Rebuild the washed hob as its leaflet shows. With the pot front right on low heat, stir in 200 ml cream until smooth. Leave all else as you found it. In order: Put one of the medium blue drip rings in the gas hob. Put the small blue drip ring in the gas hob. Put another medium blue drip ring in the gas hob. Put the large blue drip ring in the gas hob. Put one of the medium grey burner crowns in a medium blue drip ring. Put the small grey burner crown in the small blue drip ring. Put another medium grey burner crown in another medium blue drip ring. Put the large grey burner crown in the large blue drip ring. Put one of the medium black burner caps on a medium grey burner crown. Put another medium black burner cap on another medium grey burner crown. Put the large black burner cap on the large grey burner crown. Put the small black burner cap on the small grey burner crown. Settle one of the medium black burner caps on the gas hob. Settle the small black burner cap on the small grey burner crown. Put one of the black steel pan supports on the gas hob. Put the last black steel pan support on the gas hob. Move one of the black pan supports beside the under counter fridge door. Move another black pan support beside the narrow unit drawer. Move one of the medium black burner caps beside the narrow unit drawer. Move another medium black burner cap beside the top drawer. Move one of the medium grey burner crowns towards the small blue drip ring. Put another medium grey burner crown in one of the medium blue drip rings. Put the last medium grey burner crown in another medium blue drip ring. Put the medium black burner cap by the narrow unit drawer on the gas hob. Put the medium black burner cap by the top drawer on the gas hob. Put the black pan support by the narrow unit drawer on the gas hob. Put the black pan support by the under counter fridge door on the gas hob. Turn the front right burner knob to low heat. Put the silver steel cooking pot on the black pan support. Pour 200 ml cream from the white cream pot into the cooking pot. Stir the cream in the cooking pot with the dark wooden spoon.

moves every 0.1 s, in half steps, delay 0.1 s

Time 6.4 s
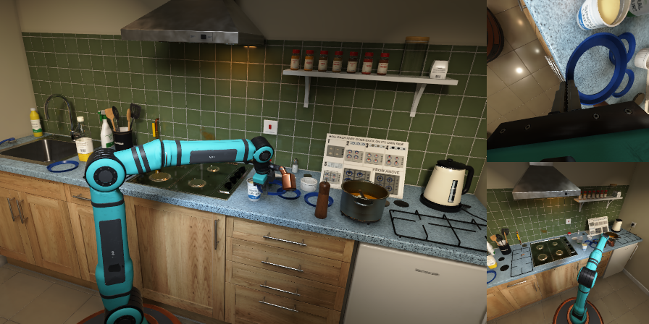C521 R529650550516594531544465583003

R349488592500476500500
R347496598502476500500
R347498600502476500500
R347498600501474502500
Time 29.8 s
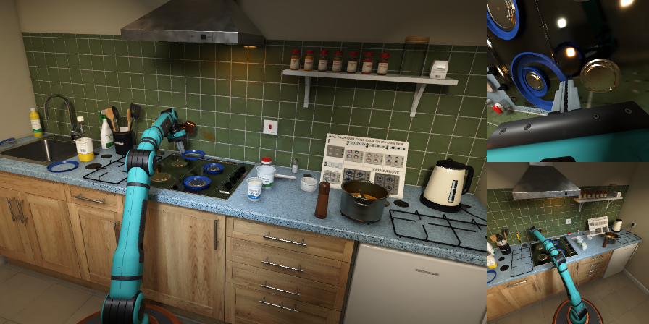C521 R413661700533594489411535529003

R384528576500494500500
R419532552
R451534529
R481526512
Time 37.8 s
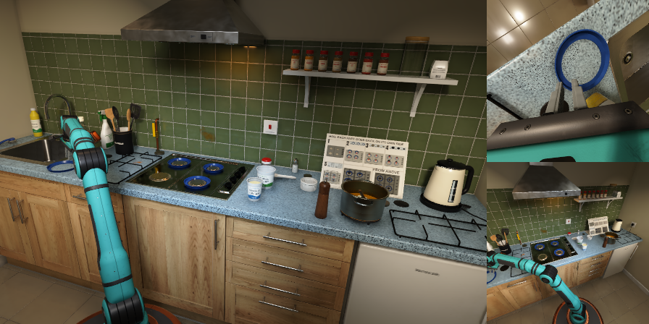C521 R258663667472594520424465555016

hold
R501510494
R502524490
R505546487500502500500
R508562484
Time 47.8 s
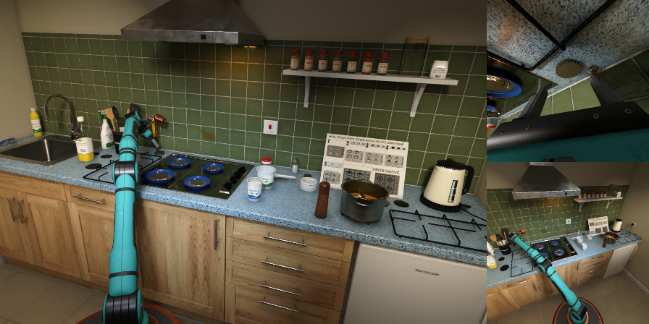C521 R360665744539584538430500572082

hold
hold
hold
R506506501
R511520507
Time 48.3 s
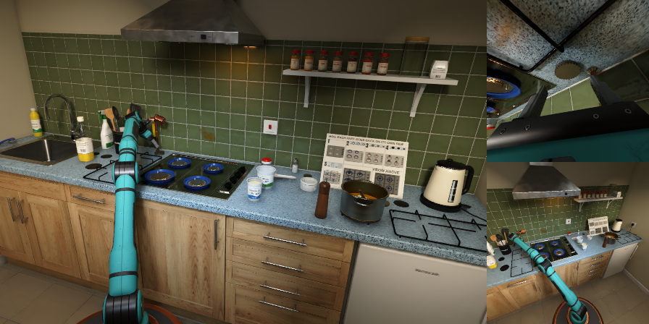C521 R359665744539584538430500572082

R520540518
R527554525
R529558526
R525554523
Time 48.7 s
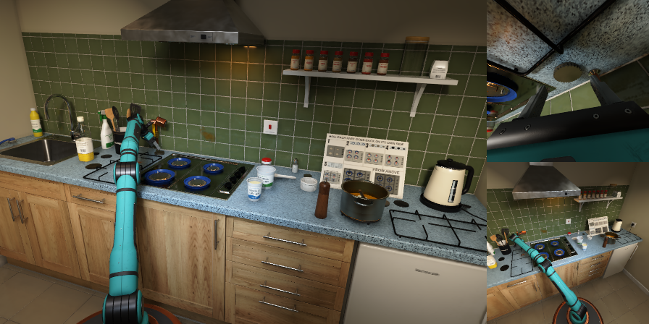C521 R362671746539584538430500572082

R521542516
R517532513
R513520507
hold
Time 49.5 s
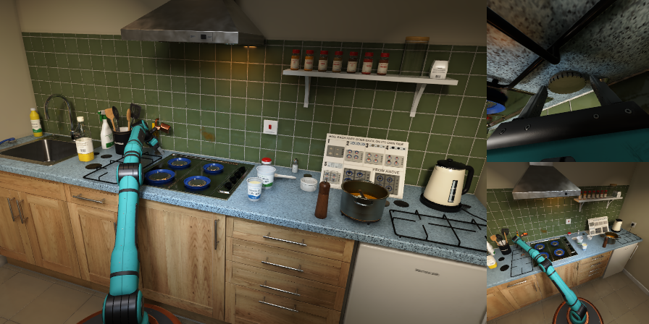C521 R366680751539584538430500572082

R501496496500500500460
R501496496502500499490
R501496496502500500490
R499496496500500500490
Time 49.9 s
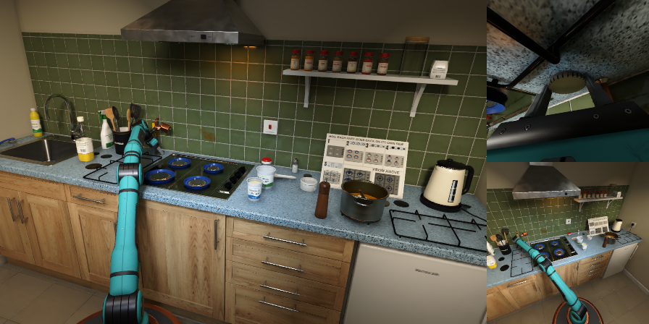C521 R366680751539584538430500572067

R500498498500500500500
hold
R500496498
hold
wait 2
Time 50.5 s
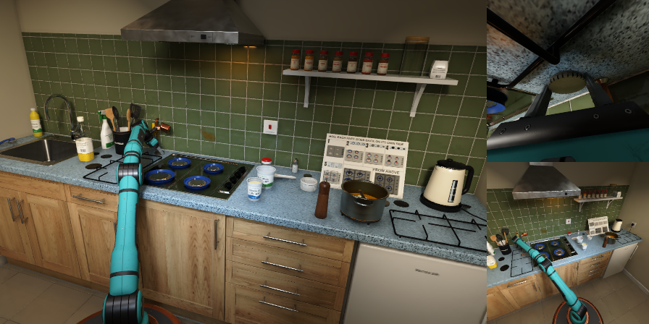C521 R366680751539584538430500572067

R504482491
R508466485
R513434472
R520410462
R524392446
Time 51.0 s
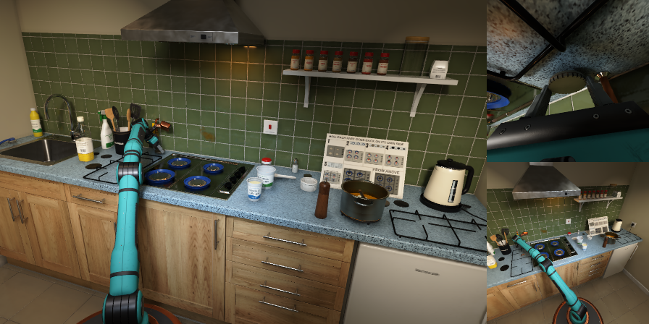C521 R368675749539584538430500572067

R527386435
R528386429
R527384424
R529386425
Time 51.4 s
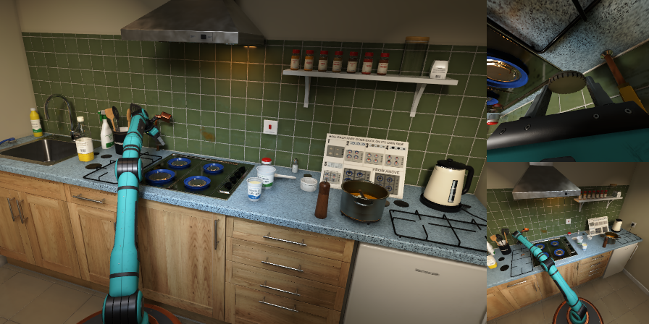C521 R372657739539584538430500572067

R529388425
R538402423500496500500
R548424425500488500500
R562470435500468500500
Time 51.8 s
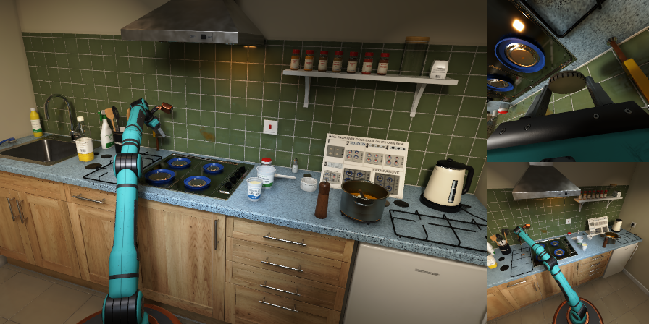C521 R377641728539584539429500571067

R572518444500446500500
R582562455500430500500
R587586456502422500500
R589596458501420502500
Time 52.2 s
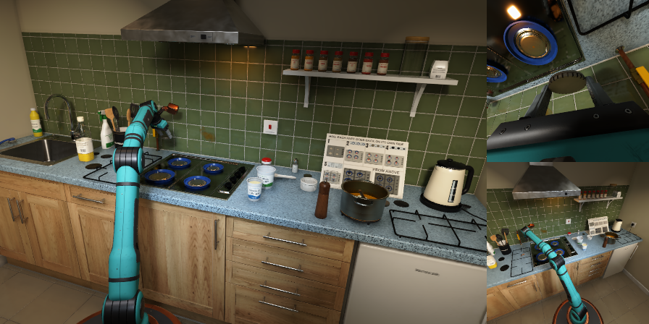C521 R388644719527584547412501548067

R589598458501422502500
R582590463501428502500
R570582466502438500500
R548568475502458500500
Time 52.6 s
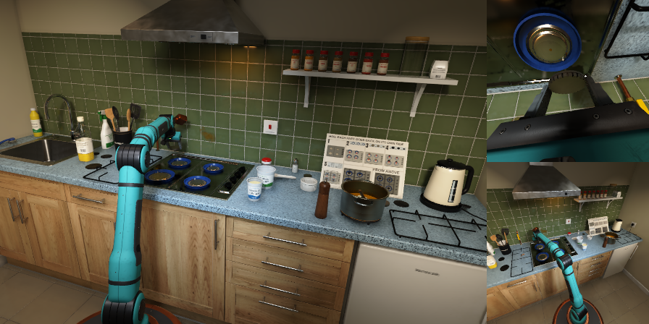C521 R402660713504584554400500507067

R527552484
R511532490
R505516495
hold
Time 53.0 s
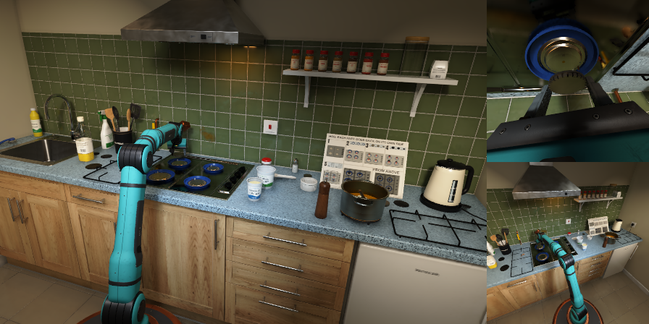C521 R407668711496583555400500493067

hold
R500496498
R500496498500498500500
hold
hold
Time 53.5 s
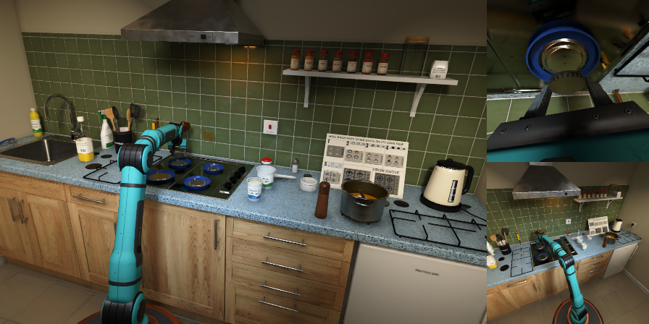C521 R407669711496584555400500493067

R500496498500500500500
R500504498
R501518496
R501534496
R501544496
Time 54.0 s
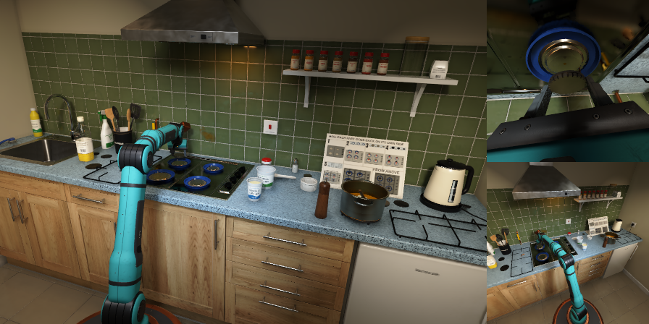C521 R407670711496584555400500493067

R501546496
R501542496
R501528496
R501516496
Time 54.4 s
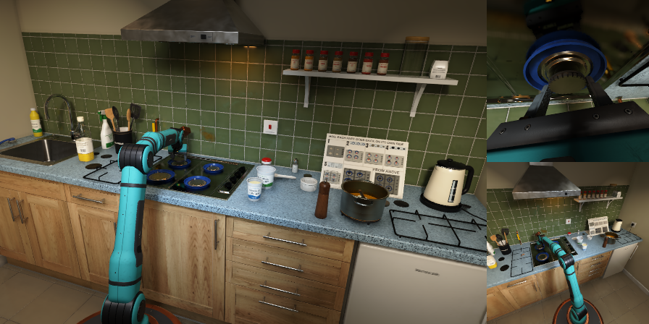C521 R407677711496584555400500493067

R500504498500500500510
hold
hold
hold
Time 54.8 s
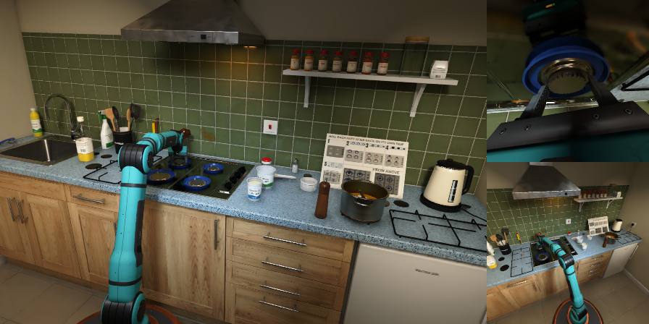C521 R407680711496584554400500493077

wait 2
R501484490
R503472480
R509460473498494500500
R514458468495484497500
R518462471489468493500
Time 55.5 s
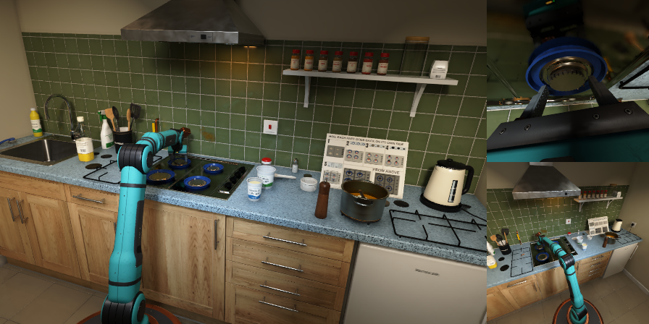C521 R407677709496584554400500492077

R518468471486452490500
R521472472483440487500
R527476474481432487486
R532476473481430487500
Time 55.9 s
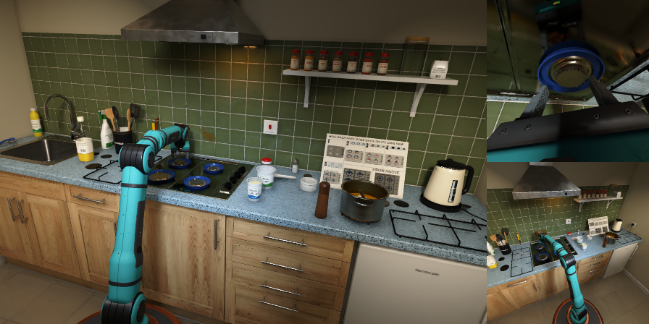C521 R410672705489588547405504470077

R532478473481428487500
R534476471479428486500
R534476471479428486500
R536476472479428486500
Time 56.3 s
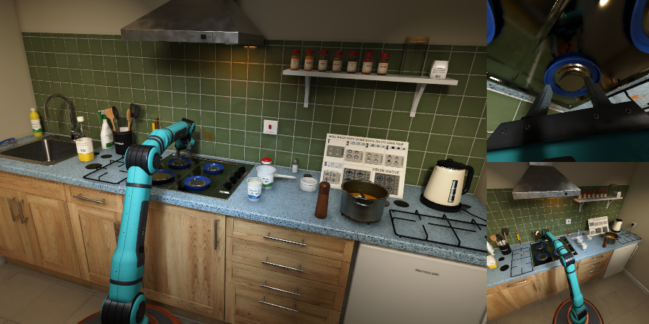C521 R415669701481593531424506435063

R538476472479428484500
R540476473484428483500
R539476475488428481500
R541476475495428478500
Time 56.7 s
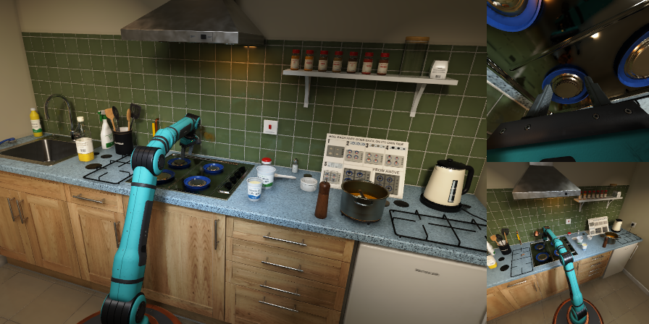C521 R421665697481597513456503410063

R541474477500428475500
R543474478502428474500
R542474480502430474500
R542476482504430474500
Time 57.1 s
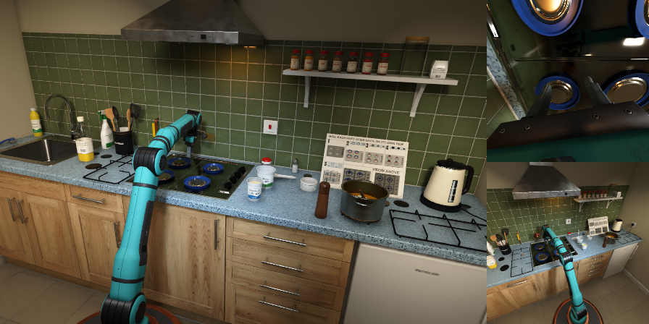C521 R428662693490599506496505400063

R542474482504430474500
R542474482504428474500
R542474482504430474500
R537478485503436478500
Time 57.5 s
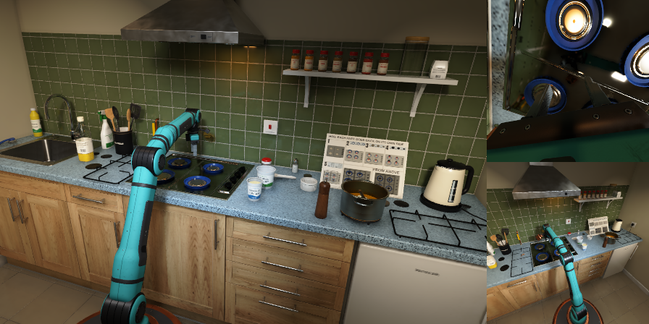C521 R434658691502600507536505407063

R532480487503446480500
R525482490501460486500
R517486492502472490500
R510492494501484494500
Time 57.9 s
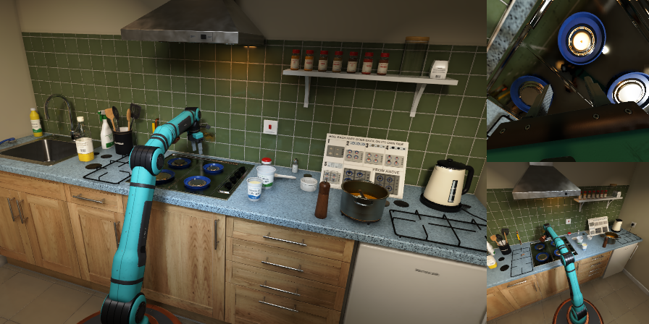C521 R440655689511599511564501423063

hold
R503496497
hold
hold
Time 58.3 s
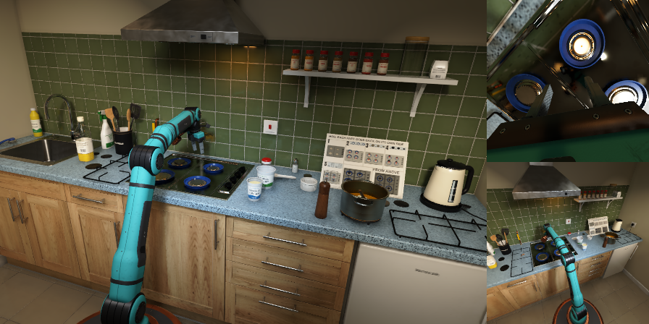C521 R441655689512599512570500428063

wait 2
B502496500
B506490500
B511482500
B516475500
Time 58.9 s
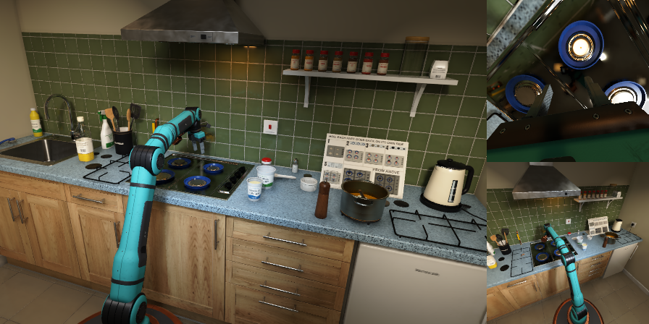C521 R443654688513598512569500428063

B520468500
B524462500
B528456499
B531451499
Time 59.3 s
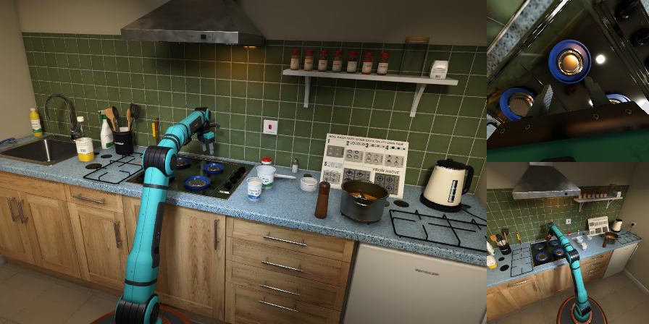C521 R458655688512599512569500428063

B534447499
B536443500
B538440500
B538438499
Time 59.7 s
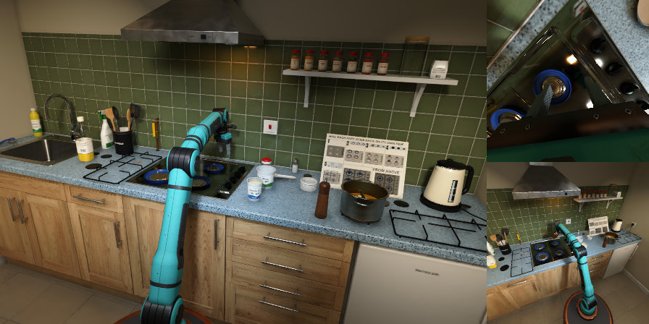C521 R484655686512599512569500428063

B539437499
B539437499
B539439500
B538441500
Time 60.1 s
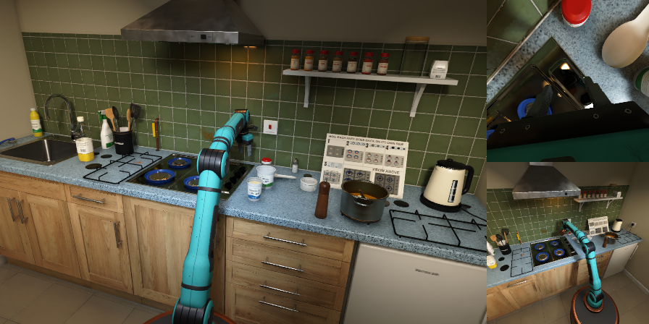C521 R515655684512599512569500428063

B536443499
B534446499
B531450499
B528456500
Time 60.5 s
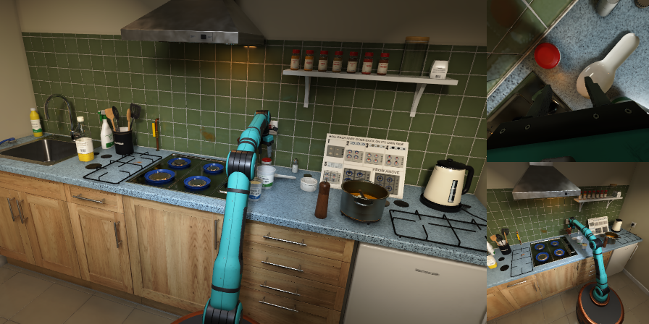C521 R543655682512599512569500428063

B524462500
B520468500
B516475500
B511482500
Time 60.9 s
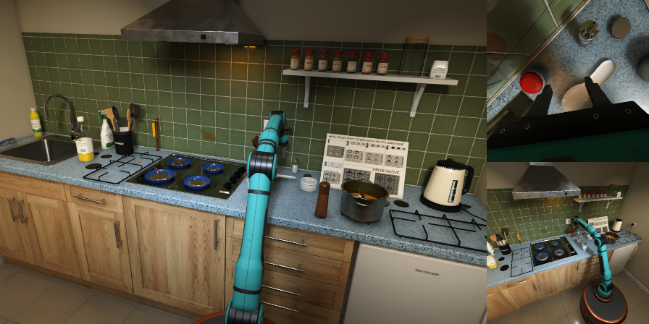C521 R563655680512599512569500428063

B506490500
hold
hold
hold
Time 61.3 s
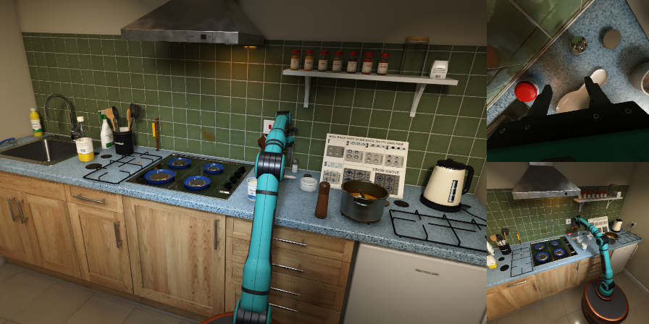C521 R568654680512599512569500428063

hold
R515496491
R529496483
R557496469
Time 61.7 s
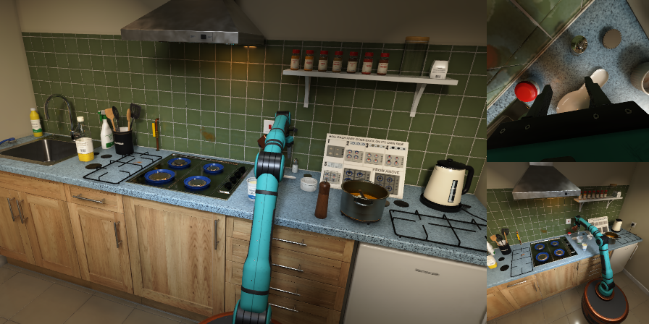C521 R569655680512599512569500428063

R584498455
R614500442
R633506432
R627522437
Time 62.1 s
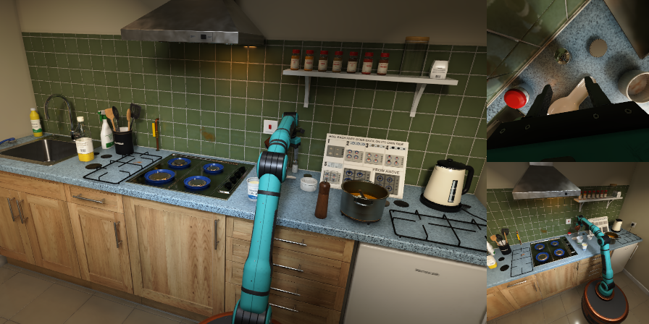C521 R580655674512599512569500428063

R608540447
R572548467
R542544480
R518528492
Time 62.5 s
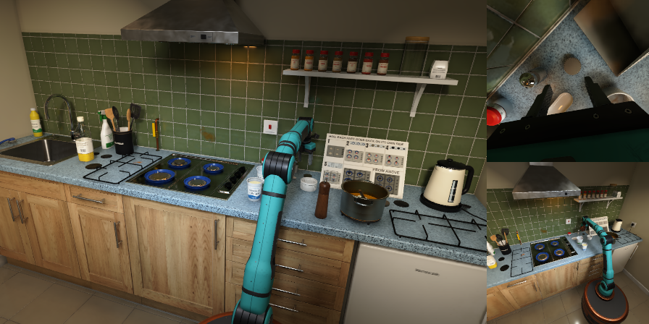C521 R598660666512599512569500428063

R505514495
hold
hold
hold
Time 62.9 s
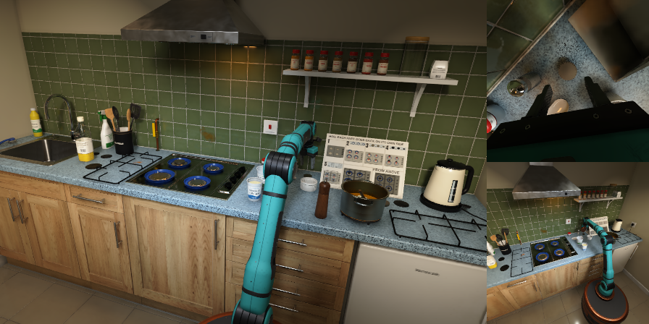C521 R601664665512599512569500428063

R502510499500498500500
R504524501
R507546504
R511562505
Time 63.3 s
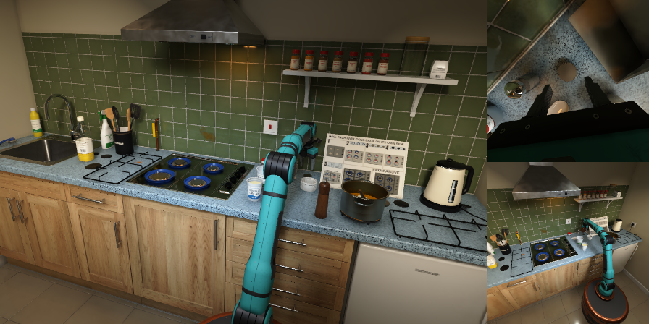C521 R601666665512599512570500428063

R511564505
R509560504
R507550504
R506540501
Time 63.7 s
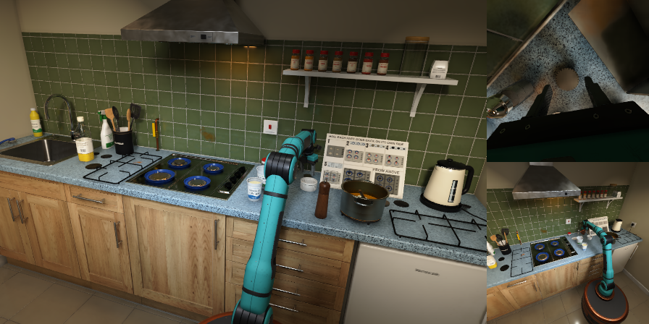C521 R603677666512599512570500428063

R504526501
hold
hold
hold
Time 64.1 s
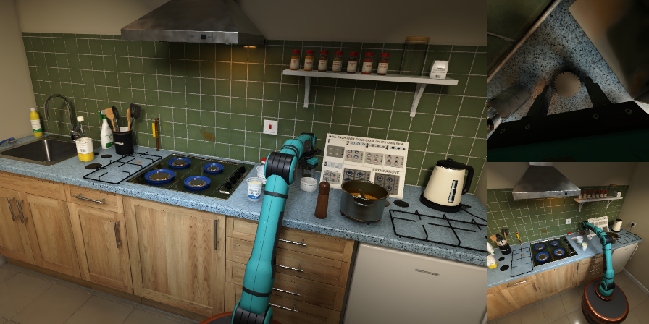C521 R603681667512599512570500428063

R500498498502500500460
R500498498502500500460
R500498498500500500460
R500498498500500500490
R500498498500500500490
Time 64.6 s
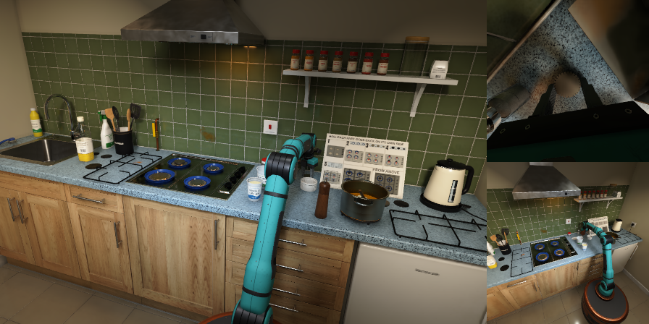C521 R603681667512598512570500428047

R500498498500500500490
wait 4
R497482497
R491466496
R481444495
R468432494
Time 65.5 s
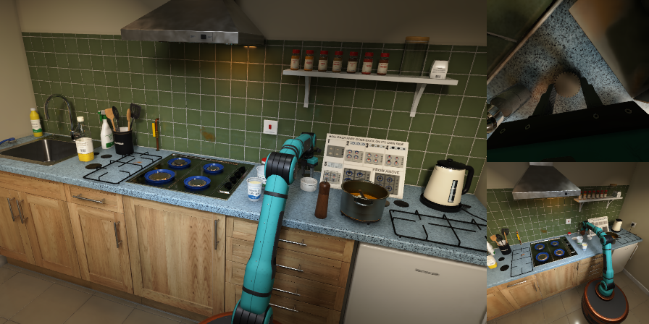C521 R603680667512599512570500428047

R444432500502508500500
R418438506500518500500
R383450516500530500500
R354462521500538500500
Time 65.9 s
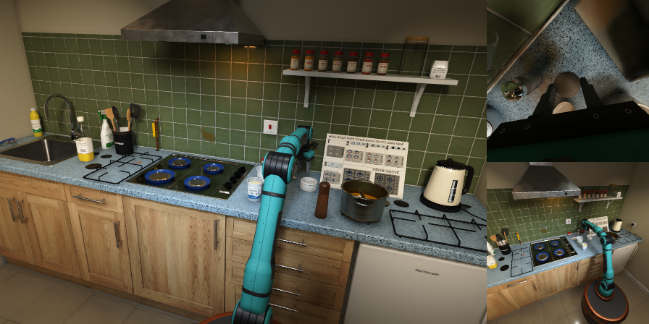C521 R595670667513598512567500426047

R332470528500544500500
R323474530502544500500
R319476531502546500500
R319480531502546500500
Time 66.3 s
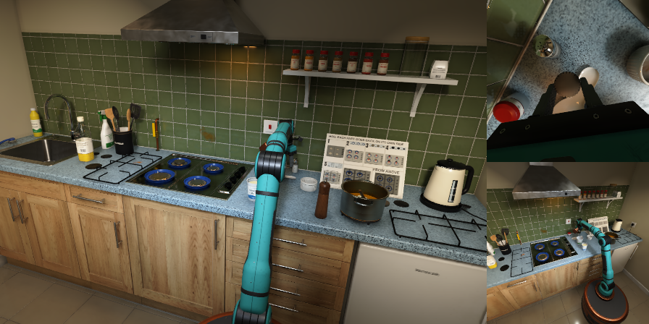C521 R570664671516598508548500412047

R317482530500546502500
R317486530500546502500
R315490530500546502500
R315494530502546500500
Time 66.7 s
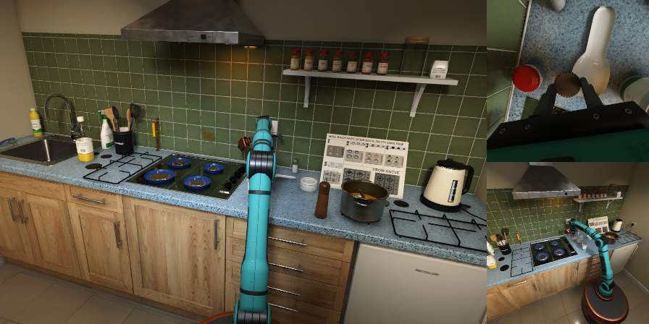C521 R541662677517598504524500403047

R315500530502546500500
R315502530502546500500
R317508530500546502500
R317510532500544502500
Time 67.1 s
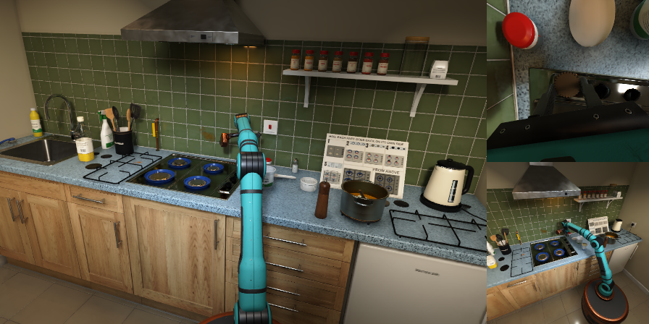C521 R512662682518598500498500400047

R317514530500544502500
R319514531500544502500
R333514526502542500500
R356514523500536500500
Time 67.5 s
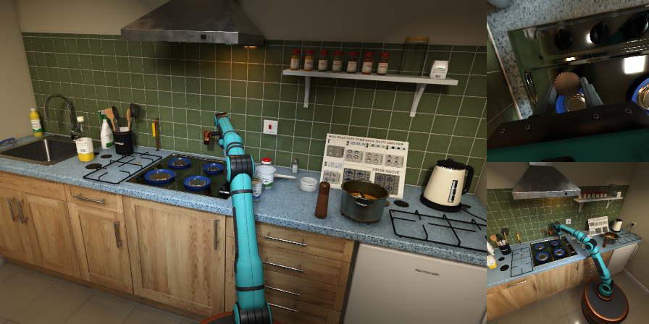C521 R482664688517598495473500404047

R400522514500526500500
R440528508
R473524501
R490512499501502502500
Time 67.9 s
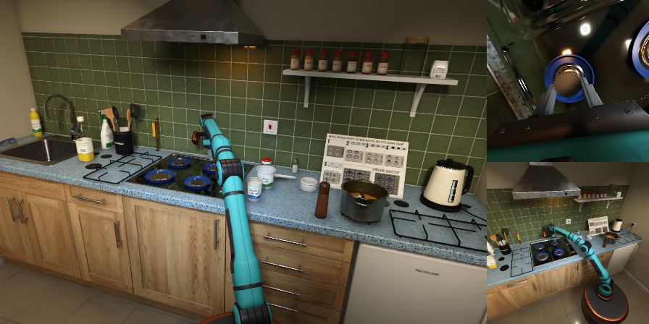C521 R463668691516598492457500410047

hold
hold
hold
R502506499
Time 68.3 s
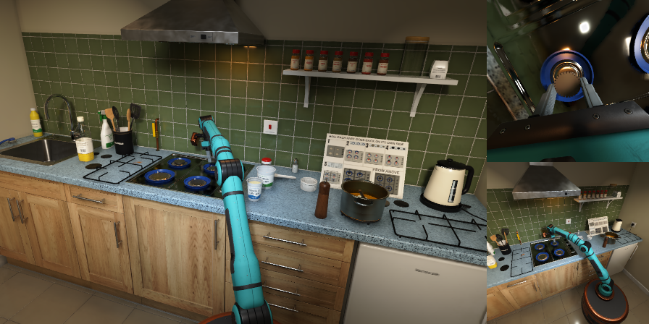C521 R461669691515599493457500410047

R502516499
R504530501500502498500
R503540503
R503542503
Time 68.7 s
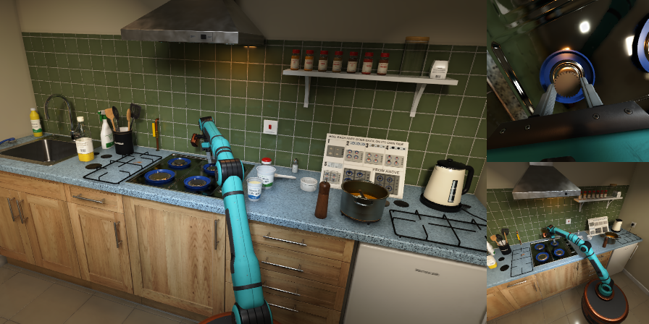C521 R462672691515599493456500410047

R504536501500500500500
R502528499
R501522496
R500514498
